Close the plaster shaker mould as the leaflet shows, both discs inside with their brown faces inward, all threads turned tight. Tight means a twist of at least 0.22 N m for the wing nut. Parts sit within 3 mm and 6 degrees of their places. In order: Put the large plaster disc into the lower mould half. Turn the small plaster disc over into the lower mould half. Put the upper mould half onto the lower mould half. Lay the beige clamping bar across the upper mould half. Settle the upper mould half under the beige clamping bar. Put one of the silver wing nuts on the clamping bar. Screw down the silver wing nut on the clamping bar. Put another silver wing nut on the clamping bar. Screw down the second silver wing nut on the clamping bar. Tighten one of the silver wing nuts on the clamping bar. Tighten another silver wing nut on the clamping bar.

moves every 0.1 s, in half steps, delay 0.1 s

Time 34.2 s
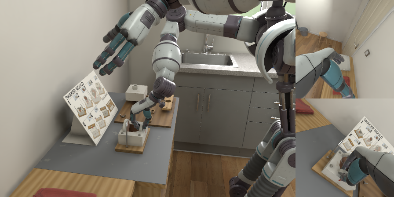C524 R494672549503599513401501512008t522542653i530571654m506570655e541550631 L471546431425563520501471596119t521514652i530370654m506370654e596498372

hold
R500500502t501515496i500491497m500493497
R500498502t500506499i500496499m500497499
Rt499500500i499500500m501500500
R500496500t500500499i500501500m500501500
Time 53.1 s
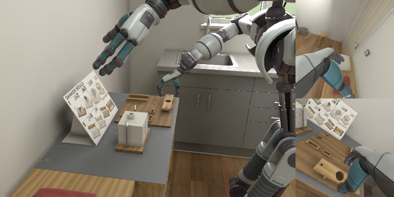C524 R537672653500600500401500517078t521509653i530607654m506607654e655564695 L470546431425563520501471596119t521514652i530370654m506370654e596498372

hold
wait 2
R498500498
hold
R498500500
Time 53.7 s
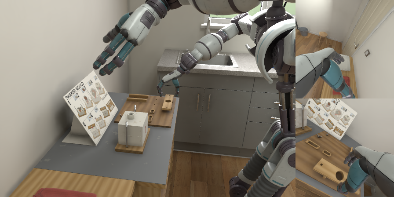C524 R537672653500600500401500517078t521509653i530607654m506607654e654564695 L471546431425563520501471596119t521514652i530370654m506370654e596498372

hold
hold
hold
R500516500t500504500i500496500m500497500
R498530500t500506500i500494500m500495500
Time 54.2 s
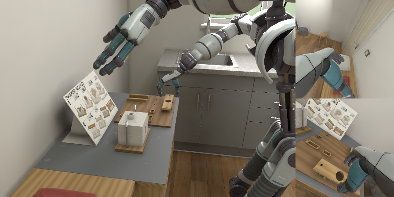C524 R536672653500600500401500517078t521509653i530607654m506607654e654564695 L471546431425563520501471596119t521514652i530370654m506370654e596498372

R498538500i500494500m500495500
R498536500t500505500i500495500m500495500
R498534500t500504500i500495500m500495500
R500530500t500504500i500495500m500495500
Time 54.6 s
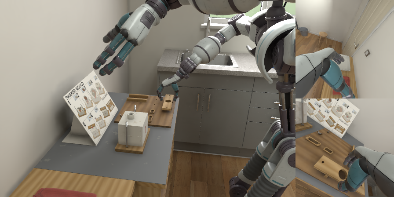C524 R536680653500600500401500517064t522516653i530600654m506601654e650565695 L470546431425563520501471596119t521514652i530370654m506370654e596498372

R500516500t500504500i500495500m500495500
Rt500504500i500495500m500495500
Rt500504500i500495500m500495500
Rt500499500i500501500m500495500
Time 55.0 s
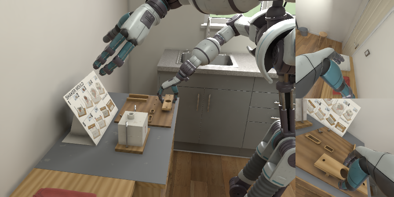C524 R536683653500600500401500517054t522520653i530594654m506594654e648566695 L471546431425563520501471596119t521514652i530370654m506370654e596498372

Rt500504500i500498500m500499500
Rt501515498i500492499m500497499
Rt501525495i500485497m500494498
Rt502526495i500484497m500492498
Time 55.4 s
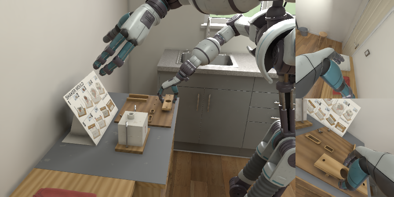C524 R536683653500600500401500517052t522521653i530593655m506593654e648566695 L471546431425563520501471596119t521514652i530370654m506370654e596498372

Rt502526495i499482497m500490498
hold
R500496500
R500480500
